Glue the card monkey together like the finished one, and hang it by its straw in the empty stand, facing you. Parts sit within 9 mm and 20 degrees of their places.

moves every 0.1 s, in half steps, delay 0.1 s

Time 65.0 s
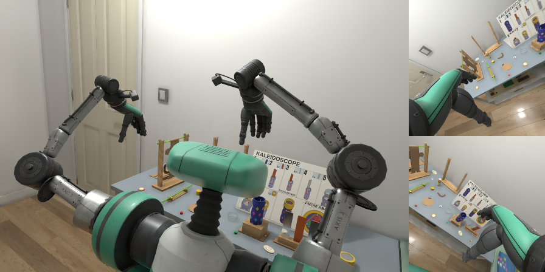C516 R538555452500600500550500587096t515488623i521606624m504606625r487607622l472604602e582549381 L439574494500600499450499413096t515512623i521394624m504394625r487393622l472396602e390584426

hold
Rm500498500
Ri498500500m500481499r500489501l500498501
Ri496500500m500456485r500458494l502476507
Ri495500500m502445462r502437467l506446496
Rm502459456r503450448l507439468
Ri498500500m502483469r502477457l505462455
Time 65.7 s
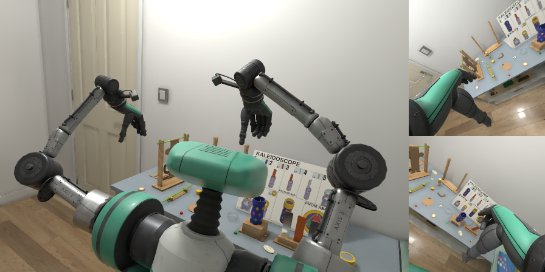C516 R538555452500600500550500587076t515488623i517605624m505552599r488550602l476562605e582549381 L439574494500600499450499413096t515512623i521394624m504394625r487393622l472396602e390584426

Rl501489465
Rm500499494l500500486
Rm500500496r500500498l500502495
Rr500500498l500501497 B500501500
Rr500500498 B501505500
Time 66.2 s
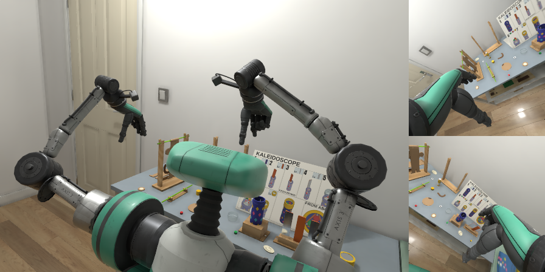C516 R538555452500600500550500587072t515488623i515605624m506544575r490539570l478539562e582549381 L439574494500600499450499413096t515512623i521394624m504394625r487393622l472396602e390584426

Rr500500498 B503509499
Rl501500499 B504514499
B505519499
R498500502r500501499 B506524499
B508529499
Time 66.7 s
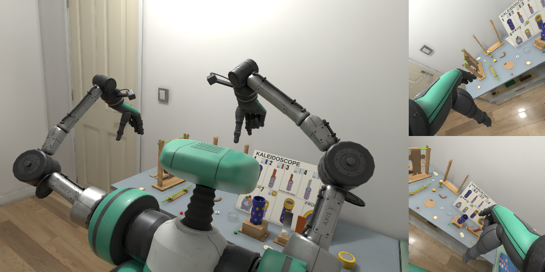C516 R533555458499600500550500586072t515488623i515605624m506544575r490539567l479539560e576549386 L434574500500600499450499414096t515512623i521394624m504394625r487393622l472396602e384584433

Rr500501499 L498500500 B509533498
B510537498
B510541498
B511545498
B513549497
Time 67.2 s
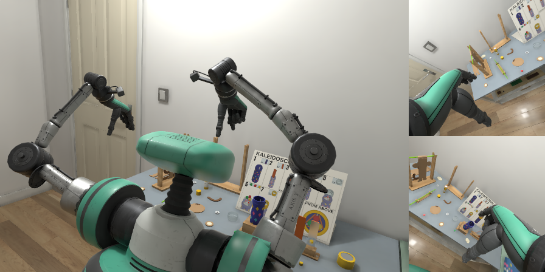C516 R520555471499600500551500586072t515488623i515605624m506544575r490540566l479539560e565549397 L421574513500600499449499414096t515512623i521394624m504394625r487393622l472396602e373584444

B514552497
B515556497
B516559497
B517562497
B517564497
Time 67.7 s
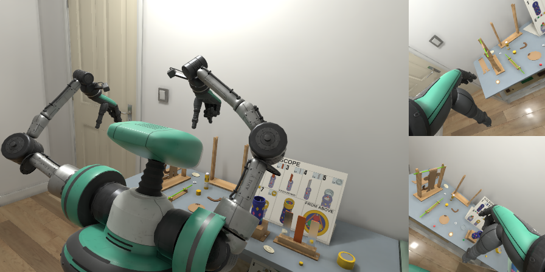C516 R498555494500600500552500585072t515488623i515605624m506544575r490540566l479539560e540549421 L399574538500600499448499414096t515512623i521394624m504394625r487393622l472396602e349584471

B517567496
B518569496
B519571496
B519572496
B519573496
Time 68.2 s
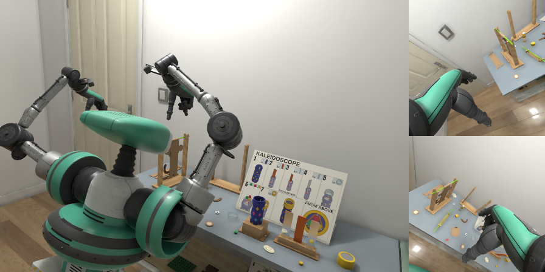C516 R472555520500600500553500585072t515488623i515605624m506544575r490540566l479539560e513549447 L375574566500600499447499415096t515512623i521394624m504394625r487393622l472396602e324584500

B520574496
B520575496
B520575496
B520574496
B520574496
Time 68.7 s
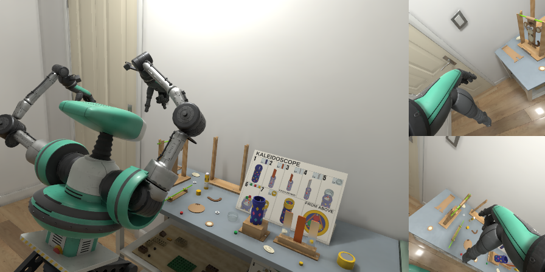C516 R446555549500600500554500584072t515488623i515605624m506544575r490540566l479539560e486549475 L349574596500600499446499416096t515512623i521394624m504394625r487393622l472396602e297584531

B519574496
B519573497
B519571497
B518569496
B518568496
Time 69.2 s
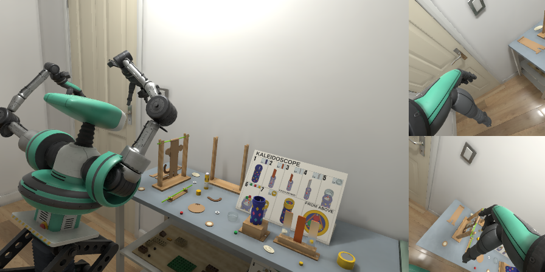C516 R420555578500600500556500583072t515488623i515605624m506544575r490540566l479539560e459549503 L324574626500600499445499417096t515512623i521394624m504394625r487393622l472396602e271584561

B517566497
B517563497
B516560497
B515557497
B514554497
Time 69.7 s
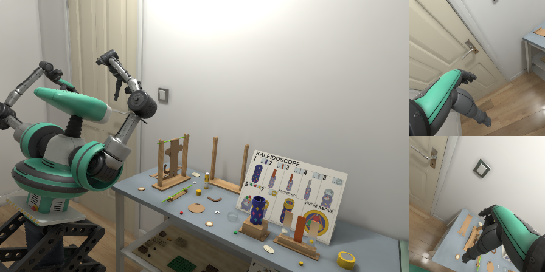C516 R401555600500600500556500583072t515488623i515605624m506544575r490540566l479539560e441549523 L305574649500600499444499417096t515512623i521394624m504394625r487393622l472396602e253584583

B514551497
B513547497
B511543498
B510539498
B509535498
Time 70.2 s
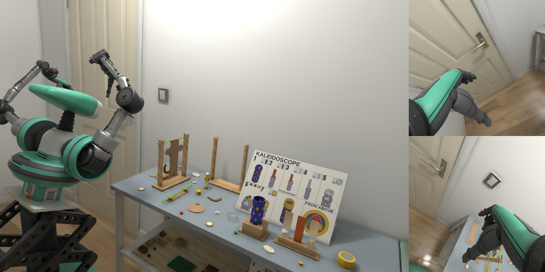C516 R383555621500600500557500582072t515488623i515605624m506544575r490540566l479539560e421549546 L288574671500600499443499418096t515512623i521394624m504394625r487393622l472396602e234584607

B508530498
B507526499
B506521499
B504517499
L502498498 B503512499
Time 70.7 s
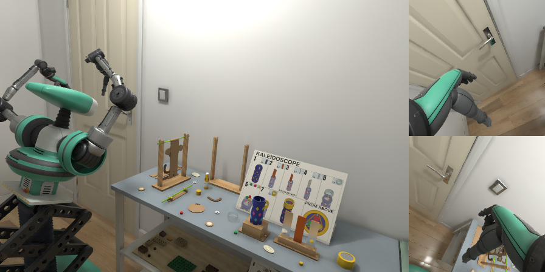C516 R375555631500600500558500582072t515488623i515605624m506544575r490540566l479539560e413549554 L280574681500600499442499418096t515512623i521394624m504394625r487393622l472396602e226584617

B502507500
hold
hold
hold
hold
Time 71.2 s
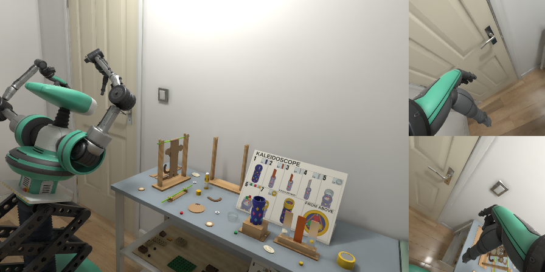C516 R374555632500600500558500582072t515488623i515605624m506544575r490540566l479539560e411549557 L279574682500600499442499418096t515512623i521394624m504394625r487393622l472396602e224584619

hold
hold
hold
hold
R500502500 L500500500
Re504494497 L500502500e496500501
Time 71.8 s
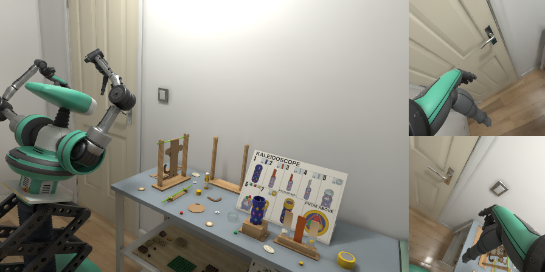C516 R374555632500600500558500582072t515488623i515605624m506544575r490540566l479539560e411549557 L279574682500600499442499418096t515512623i521394624m504394625r487393622l472396602e224584619

Re507486495 Le492498501
R500500500e509478492 L500500500e490494500
Re510476490 Le487490498
Re512472488 L500502500e486484492
Re512468488 Le483476485
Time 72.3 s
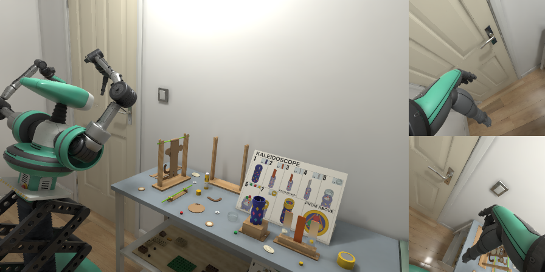C516 R374555632500600500558500582072t515488623i515605624m506544575r490540566l479539560e413543554 L279575683500600499442499418096t515512623i521394624m504394625r487393622l472396602e221582619

Re510466488 Le481466477
Re510464486 Le482460471
Re508464488 Le482456471
Re508464488 L498500502e482454471
R502500500e506466489 Le485456474
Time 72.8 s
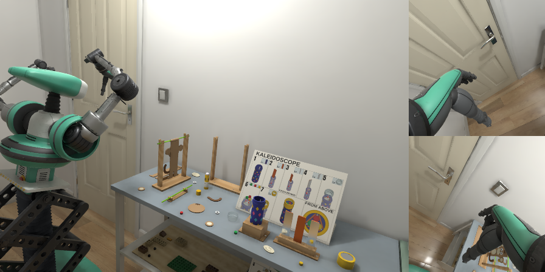C516 R374555632500600500558500582072t515488623i515605624m506544575r490540566l479539560e415534551 L279575683500600499442499418096t515512623i521394624m504394625r487393622l472396602e217572612

R500500500e504470491 L500500500e488460478
R500500500e503474493 Le490468481
R500498500e501478494 L500498500e491472485
Re501484496 Le494480489
R500496500 L500496500
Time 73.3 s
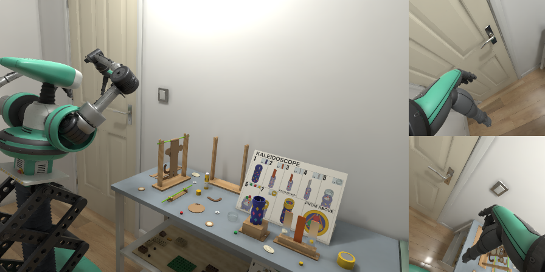C516 R374555632500600500558500582072t515488623i515605624m506544575r490540566l479539560e416527549 L279575683500600499442499418096t515512623i521394624m504394625r487393622l472396602e214564607

R500498500
L500498500
hold
hold
hold
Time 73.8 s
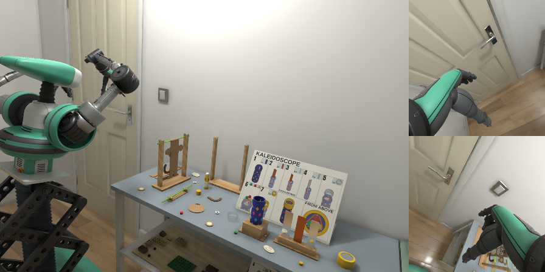C516 R374555632500600500558500582072t515488623i515605624m506544575r490540566l479539560e416527549 L279574683500600499442499418096t515512623i521394624m504394625r487393622l472396602e214564607

hold
hold
R502498500500498502500
R502498498499494504500
R503498495499492506500e517514503
R506498497499490506500
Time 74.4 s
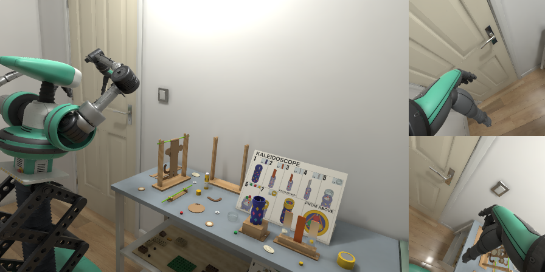C516 R374555632498600499555502583072t515488623i515605624m506544575r490540566l479539560e418529549 L279574683500600499442499418096t515512623i521394624m504394625r487393622l472396602e214564607

R507500497500488508500e525528505
R511500496498486511500e532538506
R517498495498484513500e535544503
R523496494501482514500e538548499
R529498490503480516500e542556496
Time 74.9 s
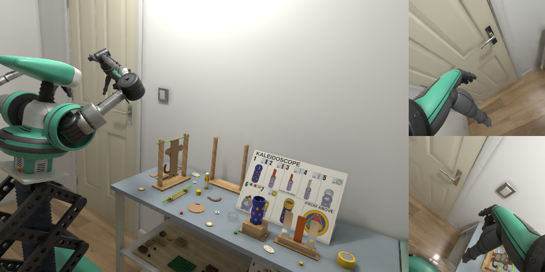C516 R377555631489599498544507589072t515488623i515605624m506544575r490540566l479539560e426538550 L279574683500600499442499418096t515512623i521394624m504394625r487393622l472396602e214564607

R539496491505482515500e541558492
R551498488507484515500e542566488
R561500486507484515500e543574482
R572504484509486515500e540574476
R582508480510488512500e535576471
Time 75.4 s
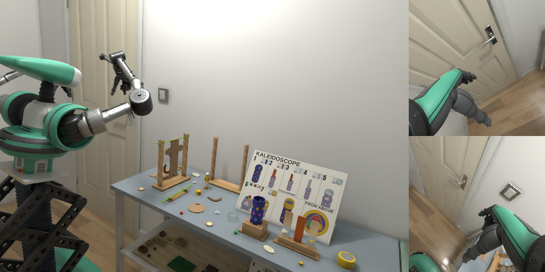C516 R389554628475597500528507596072t515488623i515605624m506544575r490540566l479539560e437556546 L279574683500600499442499418096t515512623i521394624m504394625r487393622l472396602e214563607

R593514474512490510500e534582463
R602520468512494508500e529578452
R611526461511498504500e524576445
R615530452510502500500e517574442
R619538443509504496500e512570435
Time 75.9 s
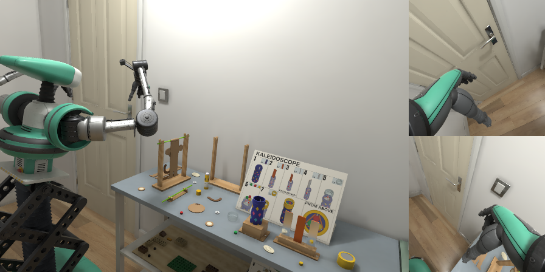C516 R412559622468594508522499597072t515488623i515606624m506544575r490540566l479539560e444573536 L279574683500600499442499418096t515512623i521394624m504394625r487393622l472396602e214563607

R620542434508506490500e506562426
R618542425505508485500e501550418
R614540415502510479500e496538415
R604538407497510476500e490530416
R587542402487510476500e487520421
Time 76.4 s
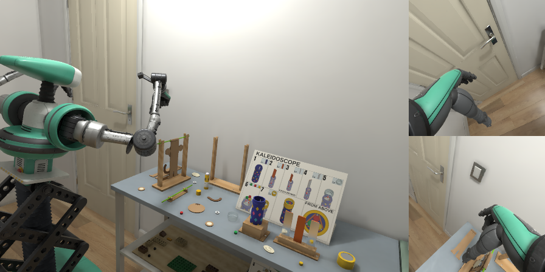C516 R444569604477596517528490596072t515488623i515606624m506544575r490540566l479539560e445588515 L279574683500600499442499418096t515512623i521394624m504394625r487393622l472396602e214563607

R560552399474514479500e485504423
R534558400462518483500e485496430
R517550407462518485500e483494440
R508530425474518491500
R506512446489518496500e485500462
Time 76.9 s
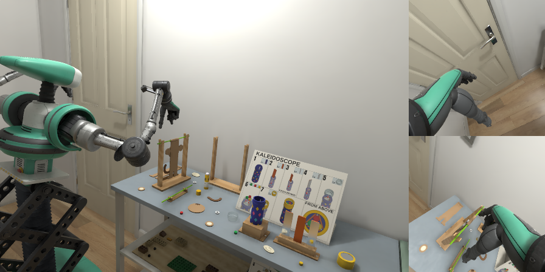C516 R459583577496600497539505592072t515488623i515606624m506544575r490540566l479539560e441590496 L279574683500600499442499418096t515512623i521394624m504394625r487393622l472396602e214564607

R505500460498516498500e488502470
R506496466502516500500e489498474
R504494469502516498500e489496474
R503490471501514496500e486492470
R501490471499512496500e490492478
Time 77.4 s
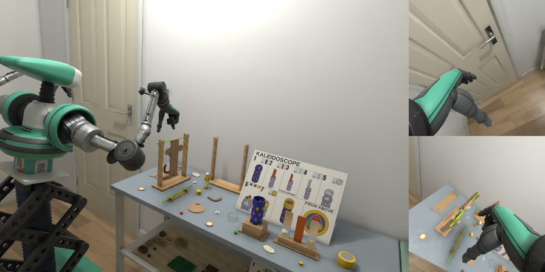C516 R461584565498600494553506584072t515488623i515606624m506544575r490540566l479539560e437591487 L279574683500600499442499418096t515512623i521394624m504394625r487393622l472396602e214564607

R501490473499512496500e490490480
R502492477499512496500e490492480
R501488482501510496500e490488481
R497490484499510496500e493490485
R497490486499508496500e493488485
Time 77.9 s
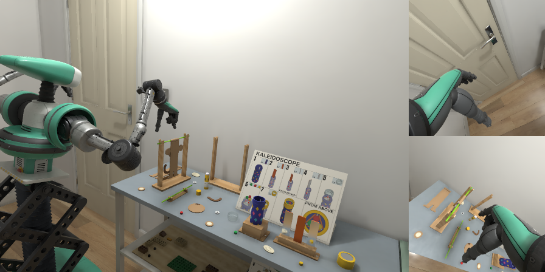C516 R462581558501600495563503578072t515488623i515606624m506544575r490540566l479539560e434588481 L279574683500600499442499418096t515512623i521394624m504394625r487393622l472396602e214563607

R498490488499506494500e493488487
R498492490499506496500e497494493
R499492492499506496500e497492493
R497492494499504496500
R497494494
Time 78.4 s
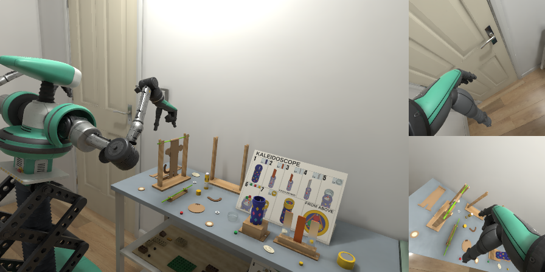C516 R462579555505600494568501574072t515488623i515606624m506544575r490540566l479539560e433586479 L279574683500600499442499418096t515512623i521394624m504394625r487393622l472396602e214564607

R497496494500502498500
R500496498
hold
R500498500
hold
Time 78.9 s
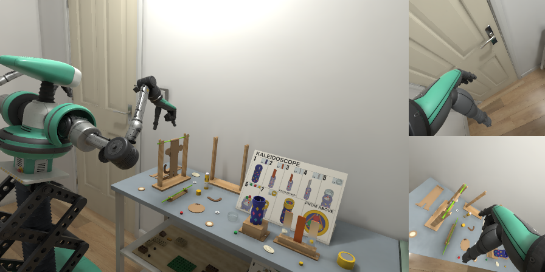C516 R461578554506600493569501573072t515488623i515606624m506544575r490540566l479539560e433586479 L279574683500600499442499418096t515512623i521394624m504394625r487393622l472396602e214563607

hold
R514518487500502498500t500502501i500498501e490516488
R530538474t500507501i500493501
R545560459500504500500t500512501i500488501
R558574450t500514501i500488500
R565584445500504498500
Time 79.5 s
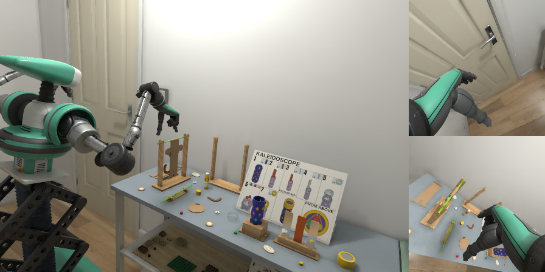C516 R468587548507600493570500571058t515496624i515594626m506544575r490540566l479539560e427597475 L279574683500600499442499418096t515512623i521394624m504394625r487393622l472396602e214563607

R566588443i500492490
R566590443497502496500t500501497i500489483
R566590443497504496500t500504493i500490484e456544482
R568588442t500510485i500497492e462532485
R568588440500504498500t501510484i501497498e468528490
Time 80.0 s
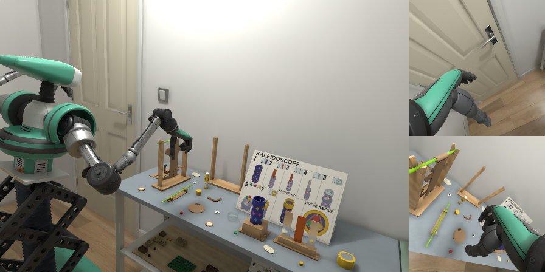C516 R485611533508599492572500569038t516508621i516578609m506544575r490540566l479539560e416611471 L279574683500600499442499418096t515512623i521394624m504394625r487393622l472396602e214564607

R568588440500504498500t500509490i500500499e475524495
R566590443497504496500t499503503i501494498m500500498r500500499l500500499e481518497
R568588442t500500499i500498500m500500499l500499500e488512500
R569588444499504496500t500500498i500498500
R568588442t501509494i501494498m500500498r500500498l500500499
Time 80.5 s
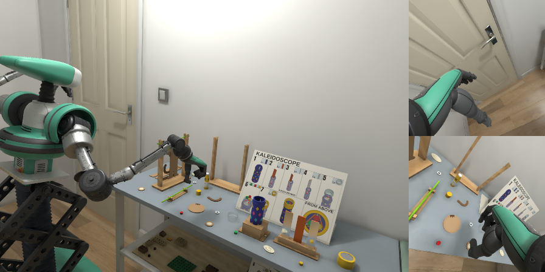C516 R503635517509599490574500567027t516517610i516574607m506544573r490540566l479539559e412615470 L279574683500600499442500418096t515512623i521394624m504394625r487393622l472396602e214563607

R566588443499504496500t501516494i502486495m500500497r500500497l501500497
R563584447t500500499i499502501m500500501r500500501l500500501
R557578455497502496500i499507503m500500502l500500502
R537562471498502498500r500500502l500500502
R518546488500502498500m500500501
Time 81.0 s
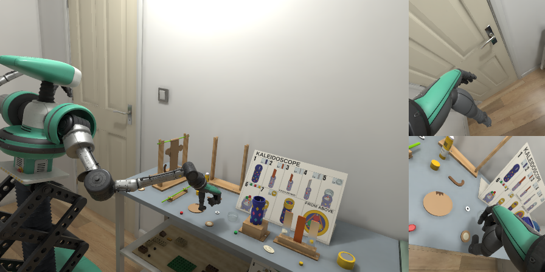C516 R517656504510599489575500566020t516522606i517572607m506544573r490540566l479539559e415615474 L279574683500600499442499418096t515512623i521394624m504394625r487393622l472396602e214563607

R508522499i500501500
R502506502
R500498502
hold
hold
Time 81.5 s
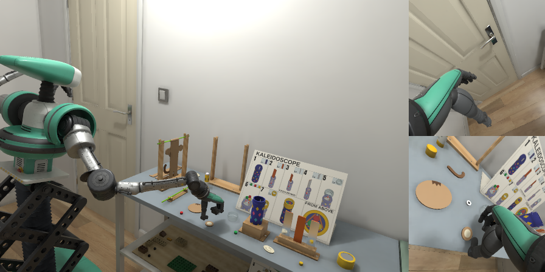C516 R519662502511599488576500565025t516519607i516575608m506544574r490540566l479539560e416616475 L279574683500600499442499418096t515512623i521394624m504394625r487393622l472396602e214563607

R498502500
R496504499
R494506499
R492508500
R490508500
R492508500
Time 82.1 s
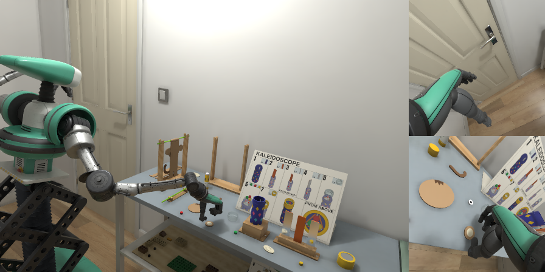C516 R518664502510599488576500565025t516519607i516575608m506544574r490540566l479539560e414618475 L279574683500600499442499418096t515512623i521394624m504394625r487393622l472396602e214563607

R491508498
R494508499
R498510500
R500510500
R500510500
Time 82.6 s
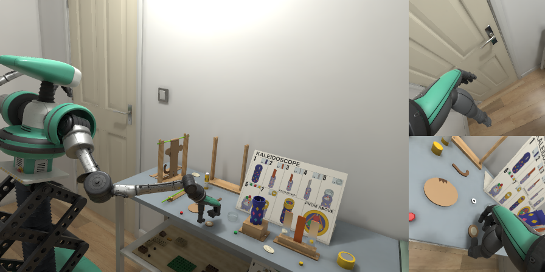C516 R516666502510599488576500565025t516519607i516575608m506544574r490540566l479539560e413619475 L279574683500600499442499418096t515512623i521394624m504394625r487393622l472396602e214563607

R500508500
R500506500
R500506500
R500504500
R500504500
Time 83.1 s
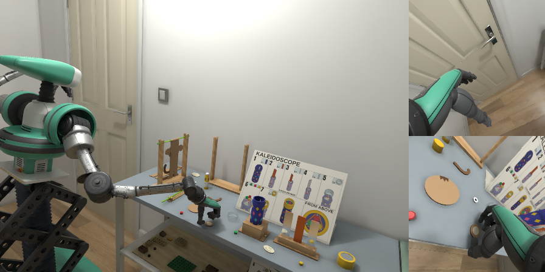C516 R516668502510599488576500565025t516519607i516575608m506544574r490540566l479539560e413619475 L279574683500600499442499418096t515512623i521394624m504394625r487393622l472396602e214563607

R500504500
R500504500
R500504500
R500504500
R500504500
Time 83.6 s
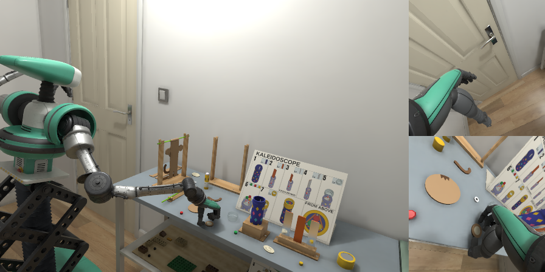C516 R516670502510599488576500565025t516519607i516575608m506544574r490540566l479539560e413620475 L279574683500600499442499418096t515512623i521394624m504394625r487393622l472396602e214563607

R500504500
R500504498
R500504498
R500504500
R500504500
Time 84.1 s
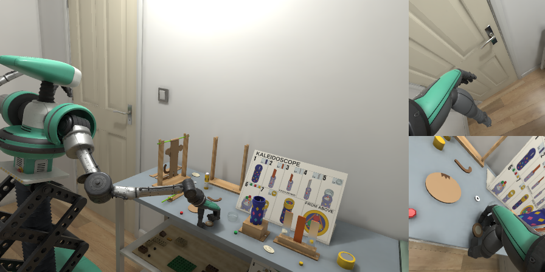C516 R516671502511599488576500565025t516519607i516575608m506544574r490540566l479539560e413620476 L279574683500600499442499418096t515512623i521394624m504394625r487393622l472396602e214563607

R500504500
R500500500
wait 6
R504500497t501505500i501495500
R507500495
R507500497i500495500
Rt500501500i500495500
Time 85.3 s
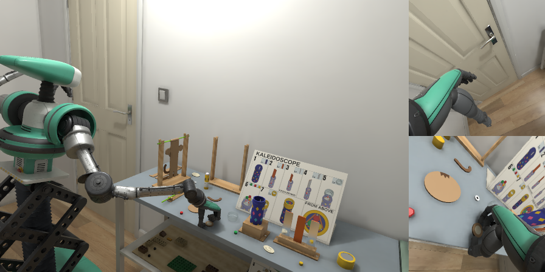C516 R517671501510599488576500565019t517523607i517570607m506544574r490540566l479539560e414619476 L279574683500600499442499418096t515512623i521394624m504394625r487393622l472396602e214563607

R502500500t500496500i500499500
Rt499499499i500498499m500500499r500500499l500500499
Rt500501499m500500497r500500497l501500497
Rt500504499i500496499
R500502500m500500497r500500497l501501497
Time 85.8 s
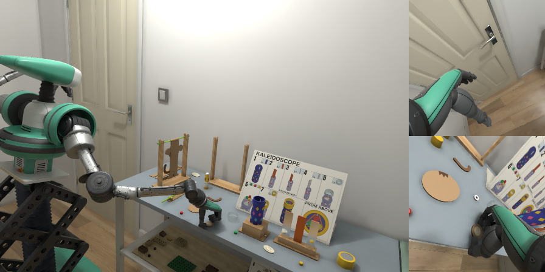C516 R518671501510599488576500565019t517522606i517568607m506544572r490540564l479539558e414619476 L279574683500600499442499418096t515512623i521394624m504394625r487393622l472396602e214563607

Rm500500497r500500497l501500497
R500504500i501496499m500500497r500500497l500500498
Rm500500497r500501497l500501498
Rm500500497
hold
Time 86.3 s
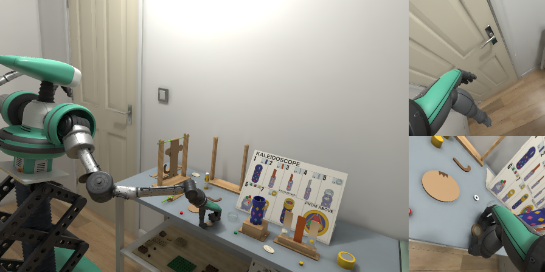C516 R518671501511599488576500565018t517523607i517569608m506544568r490540560l479540554e414619476 L279574683500600499442499418096t515512623i521394624m504394625r487393622l472396602e214563607

hold
R500504500r500501499l500501499
R500504498e498522521
R500502498e495540540
R502502498e498544551
Re500540555
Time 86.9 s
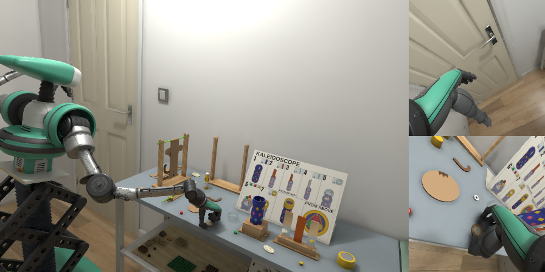C516 R518671501511599489576499565018t517523607i517569608m506544566r490542559l478541553e414626483 L279574683500600499442499418096t515512623i521394624m504394625r487393622l472396602e214563607

R500502498e503536557
R499502496e503532558
R499502496498502500500e505526560
Re506516544
hold
